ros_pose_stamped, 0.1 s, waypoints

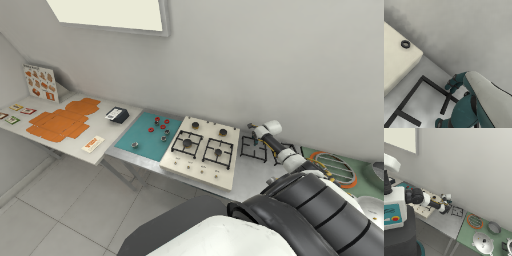R 337 -649 41, -12 11 -99, 71 -69 -16, 62, tips 15 9 124, 24 85 125, 7 86 125, -10 40 66, -21 39 59. Base. Head -26 49. Camera 60 -41 760, 59 -28 -75, -44 -90 0
pose: {position: {x: 0.3366, y: -0.6488, z: 0.0410}, orientation: {x: -0.918, y: -0.389, z: 0.035, w: 0.073}}
gripper: {position: 0.0617}
thumb: {thumb_x: 0.0147, thumb_y: 0.0086, thumb_z: 0.1240}
index: {index_x: 0.0239, index_y: 0.0851, index_z: 0.1252}
middle: {middle_x: 0.0065, middle_y: 0.0855, middle_z: 0.1253}
ring: {ring_x: -0.0097, ring_y: 0.0400, ring_z: 0.0656}
little: {little_x: -0.0210, little_y: 0.0392, little_z: 0.0595}
base: {forward: 0.0000, left: 0.0000, turn_left: 0.000}
head: {pan: -0.451, tilt: 0.851}

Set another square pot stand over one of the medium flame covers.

pose: {position: {x: 0.3367, y: -0.6489, z: 0.0413}, orientation: {x: -0.916, y: -0.393, z: 0.032, w: 0.075}}
gripper: {position: 0.0505}
thumb: {thumb_x: 0.0147, thumb_y: 0.0146, thumb_z: 0.1240}
index: {index_x: 0.0239, index_y: 0.0791, index_z: 0.1252}
middle: {middle_x: 0.0065, middle_y: 0.0805, middle_z: 0.1253}
little: {little_x: -0.0207, little_y: 0.0392, little_z: 0.0596}
head: {pan: -0.444, tilt: 0.851}
